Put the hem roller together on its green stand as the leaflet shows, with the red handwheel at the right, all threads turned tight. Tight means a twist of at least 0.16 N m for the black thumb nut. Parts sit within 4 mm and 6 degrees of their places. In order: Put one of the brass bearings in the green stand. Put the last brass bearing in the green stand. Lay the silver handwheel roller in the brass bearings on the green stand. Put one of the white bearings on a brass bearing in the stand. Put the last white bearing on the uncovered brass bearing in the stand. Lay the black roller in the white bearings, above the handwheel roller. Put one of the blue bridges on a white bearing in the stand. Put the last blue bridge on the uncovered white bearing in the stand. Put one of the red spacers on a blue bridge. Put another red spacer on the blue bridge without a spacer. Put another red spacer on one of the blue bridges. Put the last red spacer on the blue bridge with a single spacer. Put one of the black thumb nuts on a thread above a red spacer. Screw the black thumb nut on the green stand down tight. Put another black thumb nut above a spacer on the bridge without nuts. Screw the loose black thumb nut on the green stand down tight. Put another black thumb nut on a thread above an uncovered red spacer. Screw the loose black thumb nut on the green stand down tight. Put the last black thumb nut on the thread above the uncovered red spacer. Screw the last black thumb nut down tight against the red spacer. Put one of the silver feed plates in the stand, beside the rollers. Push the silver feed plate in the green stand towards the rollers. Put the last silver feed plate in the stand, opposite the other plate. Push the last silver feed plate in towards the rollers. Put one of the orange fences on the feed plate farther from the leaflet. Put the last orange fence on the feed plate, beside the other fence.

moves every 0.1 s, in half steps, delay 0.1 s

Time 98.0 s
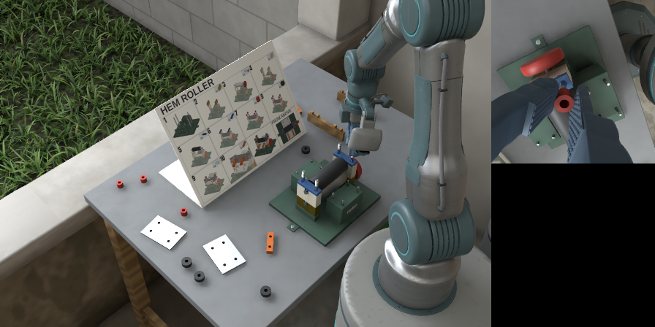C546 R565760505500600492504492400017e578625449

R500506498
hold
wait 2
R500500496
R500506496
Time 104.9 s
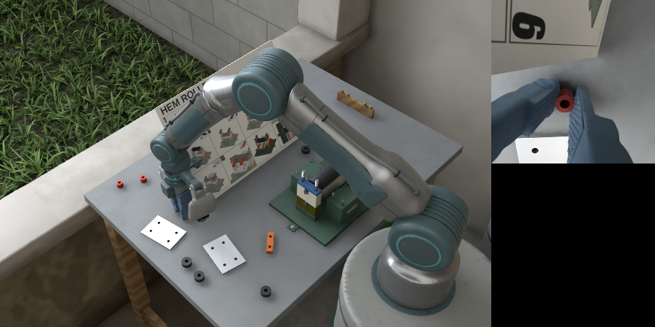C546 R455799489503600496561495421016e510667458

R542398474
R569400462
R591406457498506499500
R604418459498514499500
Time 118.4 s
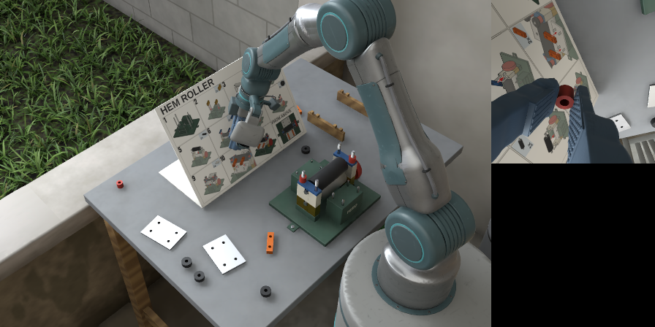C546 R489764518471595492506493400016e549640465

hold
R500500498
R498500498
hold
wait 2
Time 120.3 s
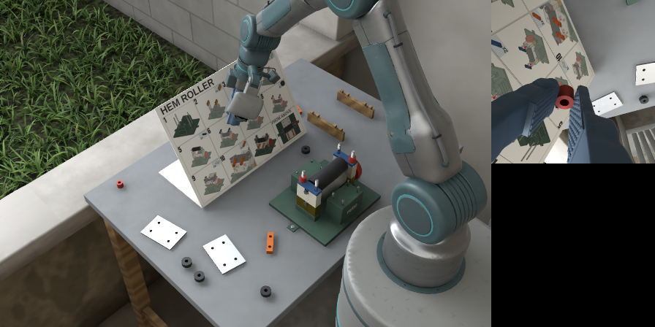C546 R488742518471595492506493400016e549619464

R500458498e496462506
R502454498e498460506
R502456498e498460506
R502466498e494466510
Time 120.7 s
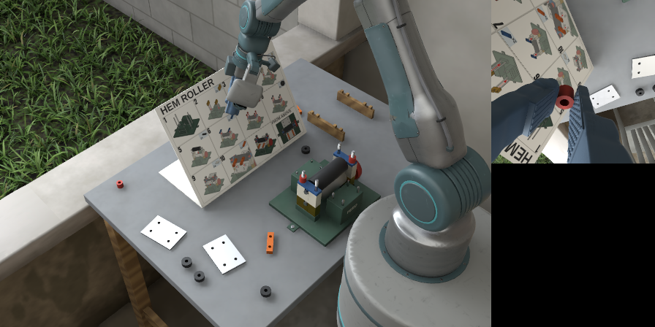C546 R488733518471595492506493400016e549611465

R502480498e494480510
hold
hold
hold
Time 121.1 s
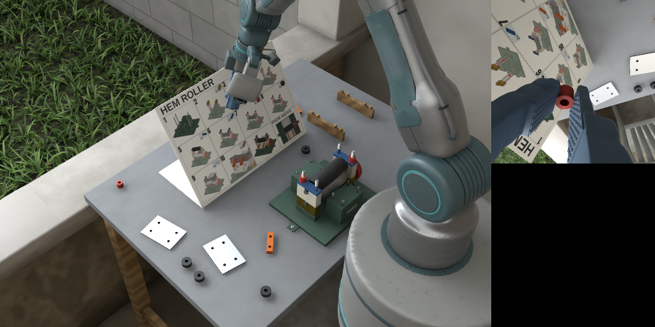C546 R488730518471595492506493400016e548605465

hold
R500496498
R520502497500488500500
R556512495500466500500
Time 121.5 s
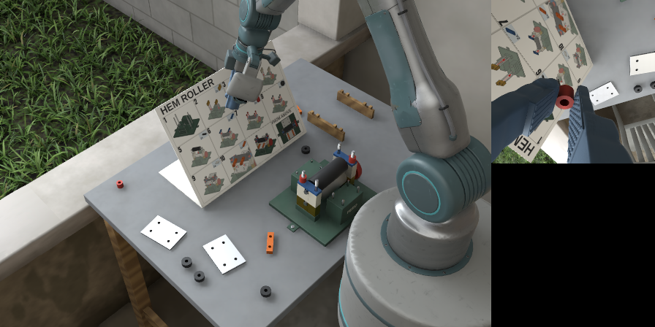C546 R488730518471595492507494400016e549605465

R595520493498446500500
R624526493498430500500
R638532491498422500500
R641536492499418497500
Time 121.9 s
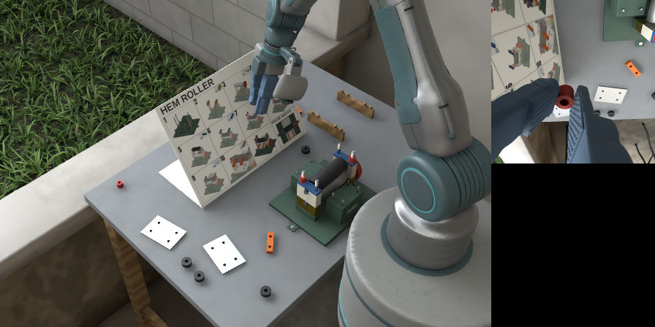C546 R509735517476595480547494412016e554606470

R640538489500418496500
R640538491501418496500
R638540492500420497500
R634544493499422496500
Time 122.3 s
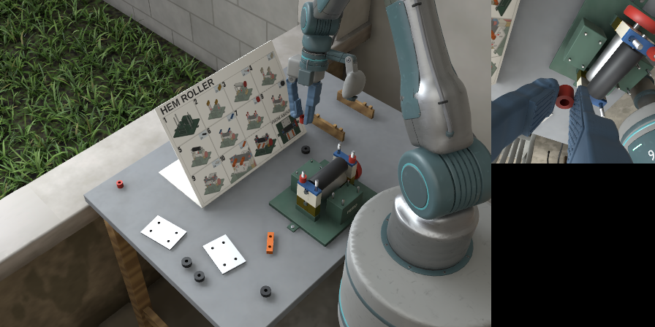C546 R538743516491595471588493453016e562608476

R611544494500432496500
R578542495503446497500
R544530497504464497500
R518514498
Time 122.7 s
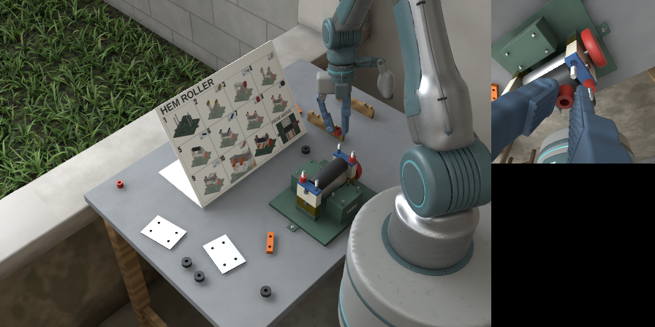C546 R558752515505595470600493495016e568612482

R504502498
hold
R500496498500500500500
R500504496
R500518496
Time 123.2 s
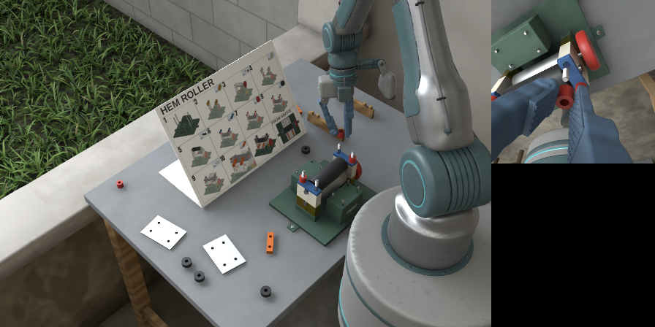C546 R559753515508595471600492499016e568613483

R498524496
R498518498
R500510498
R500508496
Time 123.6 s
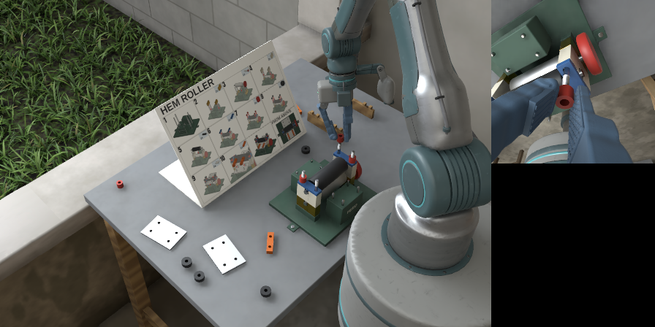C546 R559758515508595471600492499016e567615486

R500508496
R500510498
R500508498
hold
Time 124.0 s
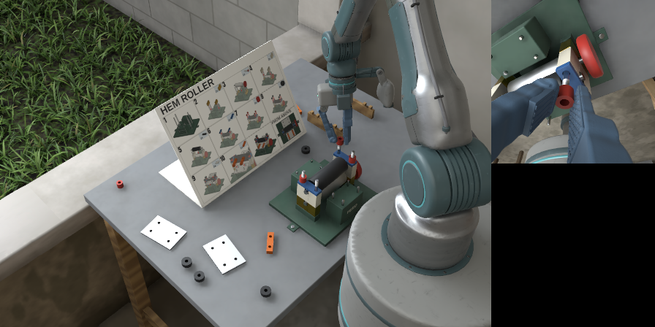C546 R559760515508595471600492499016e567617487

hold
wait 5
R498500496
R498506496
R500516498
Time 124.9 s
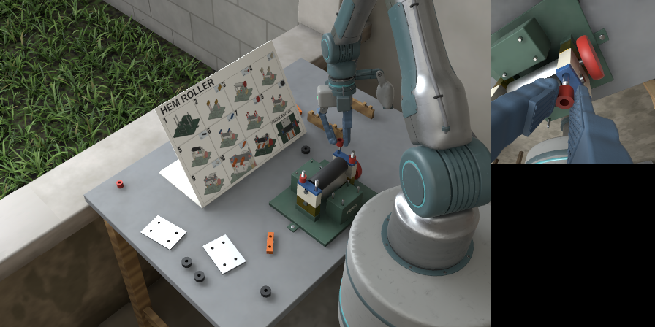C546 R559761515507595471600492499016e566617487

R500524498
R500524498
R500516498502500500500
R500508498
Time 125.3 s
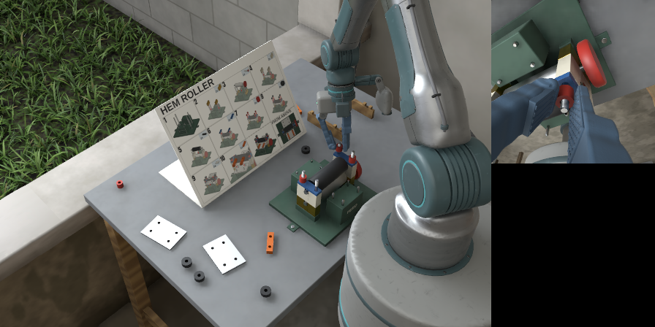C546 R559766515508595470600492499016e566621490

R500504498502500500510
R500502498500500500508
R502498498
hold
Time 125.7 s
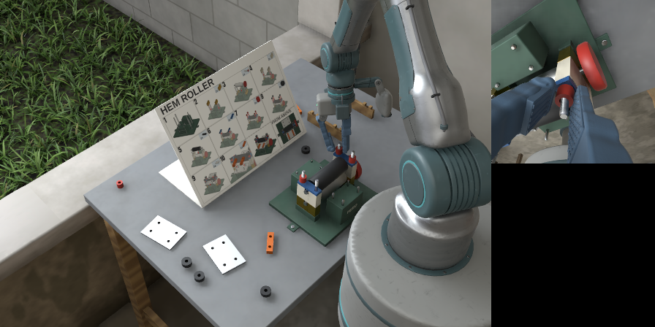C546 R559767515508595471600492499026e566622491

hold
hold
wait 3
R500462496
R496428496
